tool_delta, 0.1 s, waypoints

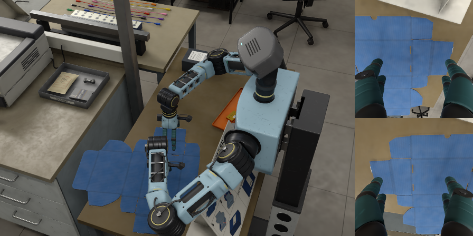R -75 1348 1181, 1 100 0, -14 0 -99, 112, tips 19 -66 131, 19 66 131, -19 66 131, -19 -66 131. L -109 1348 942, 1 100 0, -14 0 -99, 112, tips 19 66 131, 19 -66 131, -19 -66 131, -19 66 131. Base. Camera 1491, -3 72 69, 100 4 0

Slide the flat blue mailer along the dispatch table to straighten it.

R498512585500499500500t500500500i500500500m500500500r500500500 L499473585501499500500i500500500m500500500 B500500500
